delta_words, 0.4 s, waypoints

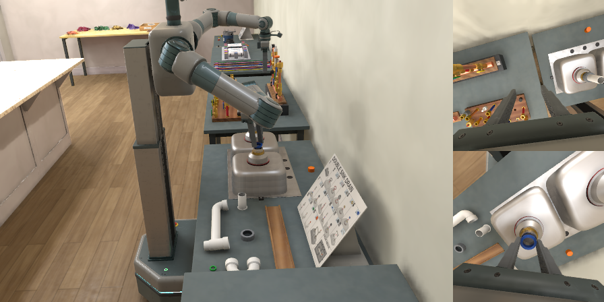R 115 766 1749, 13 99 -10, 64 0 77, 42. L 204 558 2351, 0 100 0, -10 0 -99, 67. Base. Camera 984, -2 42 91, 100 4 0

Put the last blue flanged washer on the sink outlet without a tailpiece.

R down 7 away 1 close 10 L right 0 tipaway 0 B500500500
